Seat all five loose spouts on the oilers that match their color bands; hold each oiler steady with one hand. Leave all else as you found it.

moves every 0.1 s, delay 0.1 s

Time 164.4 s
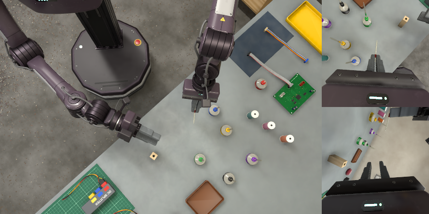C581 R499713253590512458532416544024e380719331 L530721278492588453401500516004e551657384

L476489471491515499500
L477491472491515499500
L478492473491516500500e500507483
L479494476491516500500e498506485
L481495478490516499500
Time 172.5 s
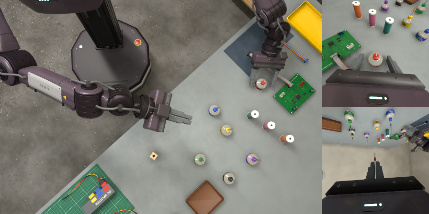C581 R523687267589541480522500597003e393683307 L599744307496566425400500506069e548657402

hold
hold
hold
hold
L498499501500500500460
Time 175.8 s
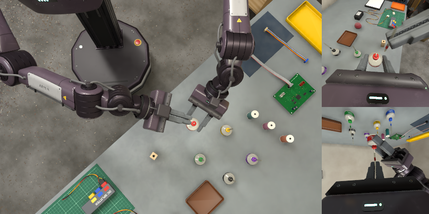C581 R522687267589541480522500597003e393682307 L524707265457566438418500557041e551657385

L490502505500506500500
L497500503500502500500
hold
L499499501
hold
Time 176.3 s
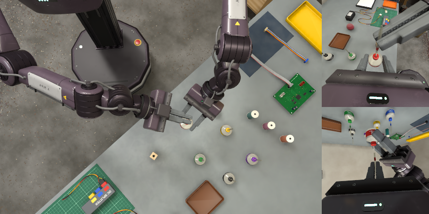C581 R523687267589541480522500597004e393682307 L521708266453566441422500563041e551658384

R498500501
R498501501
R498501501
R498501501
hold
L499499501
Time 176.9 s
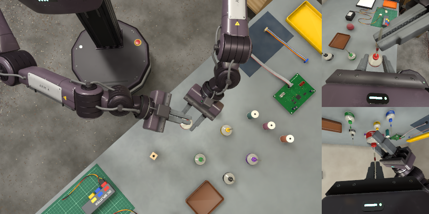C581 R522688267589541480522500597004e393683307 L521708266453566441422500563041e551658383

R499499501
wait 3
R499500501
R499501501
R499501502
R498501502
R498502501
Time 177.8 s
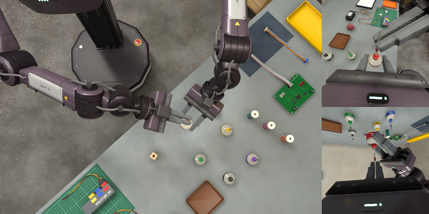C581 R523689267589541480522500597004e393683307 L521708266453566441422500563041e551658383

R498503501
R499503501
R499502501
hold
hold
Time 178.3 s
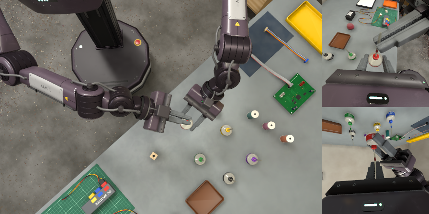C581 R523690267589540480522500597004e393684307 L521709266453566442422500563041e551658383

R499503501
R499506501
R498508501e500499500
R498509501
R499509501
R499509501
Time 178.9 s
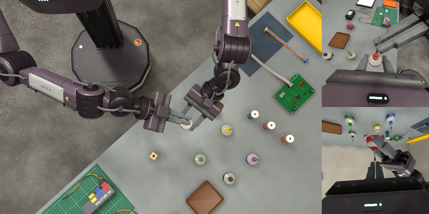C581 R522692267590540480522500597004e392685307 L521709266453566442422499563041e551658383

hold
hold
R499501501
R499497501
R499496501
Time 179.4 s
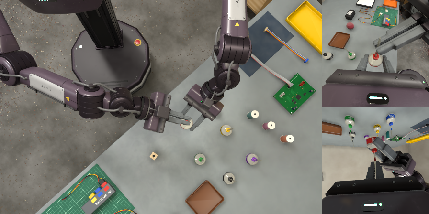C581 R522693267589540480522500597004e392685307 L521709266453566442422500563041e551658383

R499496502
hold
hold
R499498501
hold
R499498501500500500514
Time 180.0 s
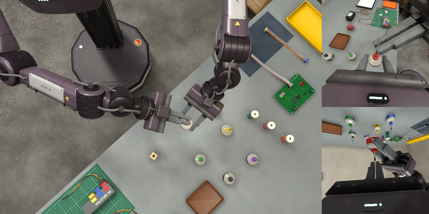C581 R523692267589541480522500597004e392684307 L521708266453566441422500563041e551658384

hold
hold
hold
hold
hold
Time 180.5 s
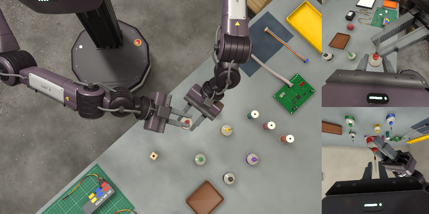C581 R523691267589541480522500597018e392684307 L521708266453566441422500563041e551658383

R497498502 L500497502
R491496503 L508489506500499500500
R484493505500500500540 L517482511500498500500
R476490507500500500540 L528484517500497500500
R471489508500500499540 L538490522499496500500e498498518
R469492508500500500540 L542496524499495500500e497500519
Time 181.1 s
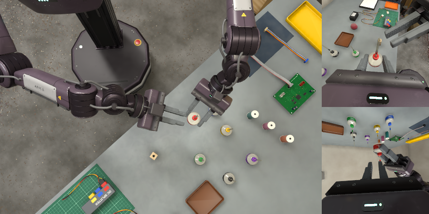C581 R517689268589541480522500597018e387686306 L529703270454566440420500560041e551656388

R471495508500500500540 L542501524500495500500
R478497506500500500534 L542505524501495499500
R485500504 L542507524500494499500
R493499502 L542509524500494500500
L542511524500493500500
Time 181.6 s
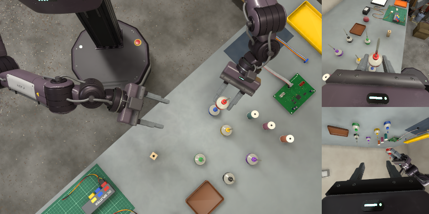C581 R504687271589541479523500597064e376691305 L552704283461566436415500552041e549655399

L541513523500493500500
L540515523500492500500
L539517522500492499500
L539519522500491499500e500503502
L538522521500490500500e501506500
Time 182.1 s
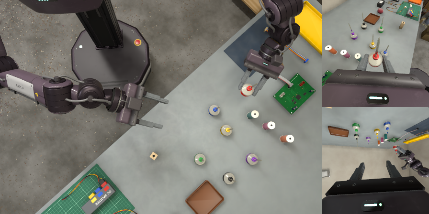C581 R503687271589541479523500597064e376691305 L576713295470566431408500540041e547653404

L536526520500489500500
L533530518500488499500
L529534516500486499500
L521538512500485500500
L514538507500485500500
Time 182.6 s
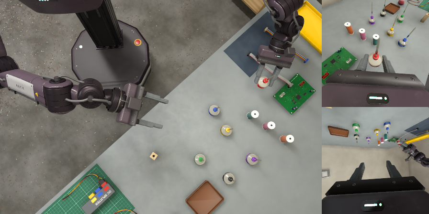C581 R503687271589541480523500597064e376691305 L595729305485566426402500519041e547656405

L507529503499490499500
L501518501
L498511501
L498507501500500500523
L498503501
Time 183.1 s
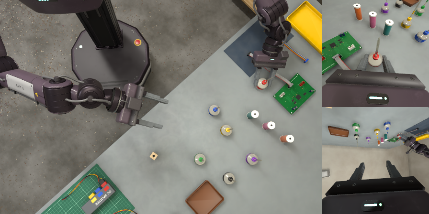C581 R503687271589541479523500597064e376691305 L600743307496566425400500505041e547659404

L498500501e501504497
Le501504498
hold
hold
hold
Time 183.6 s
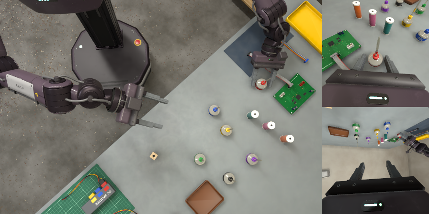C581 R503687271589541480523500597064e376691305 L600745307496566425400500505062e547660404

R498499502
hold
hold
hold
L499492508
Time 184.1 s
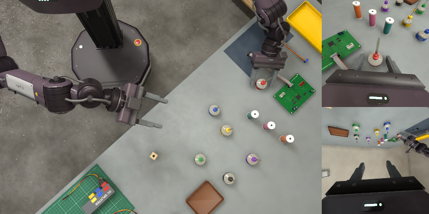C581 R503687272589541479523500597064e376691305 L599745307496566425400500505064e547660404

L501485516
L505480523
L511477524
L517471520
L519464514
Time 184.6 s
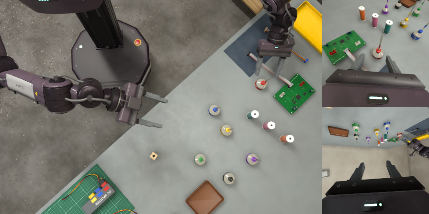C581 R503687272589541479523500597064e376691305 L603735317496566425400500505064e545657410

L504459506e497491506
L486458498
L472466494
L466478493
L472488494
